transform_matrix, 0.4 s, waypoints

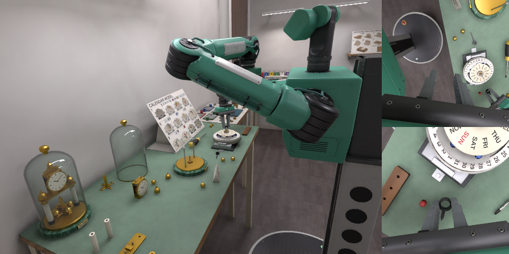R 497 -321 907, -9 9 -99, 68 73 0, 22. L 314 -37 1161, 0 -1 -100, 92 -38 0, 32. Base. Camera 108 936 1383, 42 -84 -34, -90 -43 -7
right matrix: -0.729 0.679 -0.089 0.497 0.673 0.734 0.087 -0.321 0.125 0.003 -0.992 0.907; gripper: 0.022
left matrix: 0.385 0.923 -0.002 0.314 0.923 -0.385 -0.005 -0.037 -0.006 0.000 -1.000 1.161; gripper: 0.032
base: 0.000 0.000 0.000

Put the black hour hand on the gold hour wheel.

right matrix: -0.974 0.189 -0.122 0.487 0.187 0.982 0.028 -0.295 0.125 0.005 -0.992 0.940; gripper: 0.000
left matrix: 0.385 0.923 -0.003 0.314 0.923 -0.385 -0.005 -0.037 -0.006 -0.001 -1.000 1.161
